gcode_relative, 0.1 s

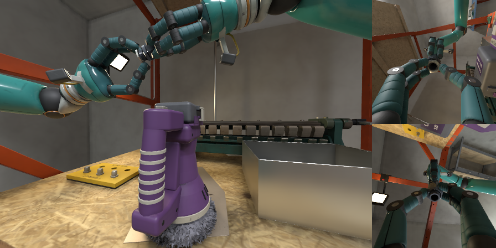R 450 57 1250, 16 93 -34, -97 8 -25, 19, tips 0 -19 145, 12 15 146, -12 19 146. L 458 102 1234, -18 -92 36, 14 -38 -91, 18, tips 0 19 145, 12 -18 146, -12 -15 146. Base. Camera 198 1 1105, 100 1 -1, 1 -100 0

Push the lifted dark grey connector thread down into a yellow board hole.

T1 G91 G1 X0.2 Y0.2 Z0.6 A-2.7 B-11.0 C4.4 S4.7
T2 G91 G1 X-0.7 Y0.2 Z0.3 A1.9 B11.1 C-3.9 S3.5
